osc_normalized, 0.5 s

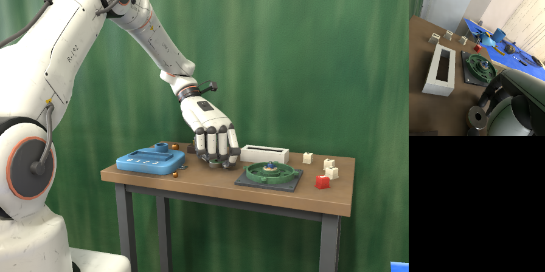R 637 -125 -1, -2 -4 -100, -60 -80 4, 29, tips 22 32 155, 23 102 158, 9 62 105, -14 57 94, -30 55 84. Camera -265 -370 315, 93 29 -24, 29 -96 -3

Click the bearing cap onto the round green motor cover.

[0.003, -0.001, 0.014, 0.000, 0.000, 0.000, 0.68, 0.001, 0.032, -0.013, 0.006, -0.032, -0.011, 0.000, 0.000, 0.000, 0.000, 0.000, -0.006, 0.000, 0.000, 0.000]
